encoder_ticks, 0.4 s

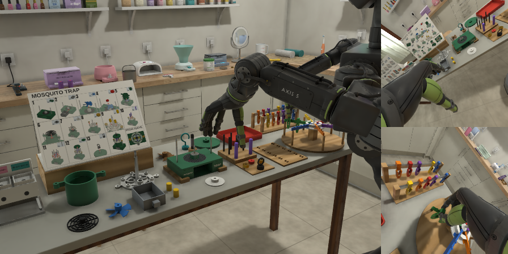R joints 96 62 -121 106 57 -91 136, 432 -426 117, 0 -2 -100, 9 -100 1, 1, tips 16 36 124, 16 59 125, 7 45 63, -10 43 56, -22 42 51. L joints 94 117 -76 122 107 -69 -15, 289 452 311, 0 0 -100, -94 35 0, 96, tips 15 12 123, 21 -106 124, 4 -106 125, -13 -107 122, -28 -104 102. Torso joints 441. Base. Camera -143 1211 646, 55 -76 -33, -81 -58 -2
3137,2752,677,3252,2699,1013,3590,1,16,36,124,16,59,125,7,45,63,-10,43,56,-22,42,51,3112,3380,1179,3435,3267,1260,1878,96,15,12,123,21,-106,124,4,-106,125,-13,-107,122,-28,-104,102,441,0,0,2048

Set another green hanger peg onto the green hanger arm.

3114,2745,675,3227,2693,1027,3599,0,17,47,121,17,49,122,7,45,63,-11,43,56,-22,42,51,3112,3380,1179,3435,3267,1260,1878,96,15,12,123,21,-106,124,4,-106,125,-13,-107,122,-28,-104,102,441,0,0,2048
